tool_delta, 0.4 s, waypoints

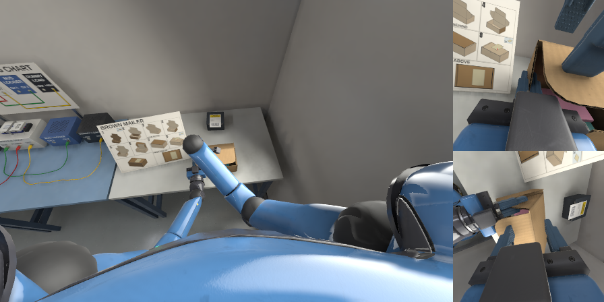R -132 696 422, -5 91 41, -10 -41 91, 65. L -170 784 447, -13 1 99, 99 -1 13, 6. Base. Camera 901, 0 85 53, 100 0 0

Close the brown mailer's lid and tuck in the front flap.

R500498504500500500501 L499500500500500499519 B501500500
